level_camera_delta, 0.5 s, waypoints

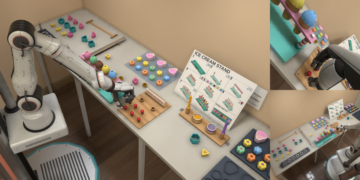R -65 1140 1041, 21 96 -17, 63 0 78, 37, tips 21 37 177, 34 95 178, 9 96 178, -14 57 94, -31 56 84. Base. Camera 1204, 0 70 71, 100 0 0

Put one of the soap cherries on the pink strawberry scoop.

R501524499500500499481t500510500i500488500m500490500r500500500l500500500
